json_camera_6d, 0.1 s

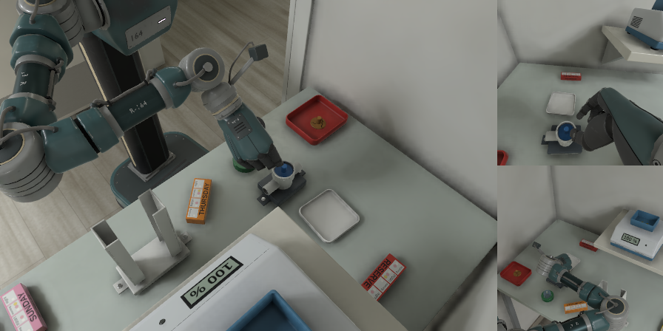R 53 -21 753, 45 37 81, 35 76 -54, 10, tips 15 29 124, 15 64 126, 6 45 71, -10 40 65, -22 40 58. Camera 738, -1 -57 -82
{"arm": {"position": [0.053, -0.021, 0.753], "rotation": [0.821, -0.532, -0.208, 0.355, 0.760, -0.544], "gripper": 0.010, "thumb": [0.015, 0.029, 0.124], "index": [0.015, 0.064, 0.126], "middle": [0.006, 0.045, 0.071], "ring": [-0.010, 0.040, 0.065], "little": [-0.022, 0.040, 0.058]}}

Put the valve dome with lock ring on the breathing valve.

{"arm": {"position": [0.054, -0.021, 0.754], "rotation": [0.821, -0.532, -0.207, 0.355, 0.760, -0.544], "gripper": 0.010, "thumb": [0.015, 0.029, 0.124], "index": [0.015, 0.064, 0.126], "middle": [0.006, 0.045, 0.072], "ring": [-0.010, 0.040, 0.066], "little": [-0.021, 0.039, 0.059]}}
